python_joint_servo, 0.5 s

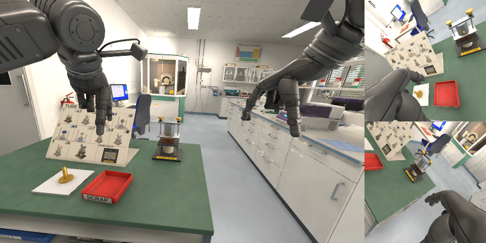R joints 19 131 34 96 -55 85 -154, 379 -330 345, 0 0 -100, 100 0 0, 96, tips 15 -12 123, 23 106 124, 6 106 125, -10 40 67, -21 38 61. L joints 135 11 -79 63 83 -98 52, 568 24 304, 0 0 -100, -100 0 0, 96, tips 15 12 123, 23 -106 124, 6 -106 125, -10 -40 66, -21 -39 60. Torso joints 171. Base. Head -22 6. Camera 175 -36 418, 89 -37 -27, -37 -93 7
right.servo_j([0.330, 2.287, 0.594, 1.672, -0.958, 1.489, -2.682])
right.gripper.move(0.096)
right.move_thumb(0.015, -0.012, 0.123)
right.move_index(0.023, 0.106, 0.124)
right.move_middle(0.006, 0.106, 0.125)
right.move_ring(-0.010, 0.040, 0.067)
right.move_little(-0.021, 0.038, 0.061)
left.servo_j([2.348, 0.186, -1.380, 1.106, 1.446, -1.712, 0.907])
left.gripper.move(0.096)
left.move_thumb(0.015, 0.012, 0.123)
left.move_index(0.023, -0.106, 0.124)
left.move_middle(0.006, -0.106, 0.125)
left.move_ring(-0.010, -0.040, 0.066)
left.move_little(-0.021, -0.039, 0.060)
torso.move(0.171)
base.move(0.000, 0.000, 0.000)
head.move(-0.381, 0.109)

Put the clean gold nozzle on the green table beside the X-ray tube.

right.servo_j([0.346, 2.282, 0.594, 1.678, -0.957, 1.498, -2.680])
right.move_ring(-0.010, 0.041, 0.066)
right.move_little(-0.021, 0.039, 0.060)
left.servo_j([2.356, 0.193, -1.376, 1.127, 1.449, -1.719, 0.920])
base.move(0.059, 0.000, -0.001)
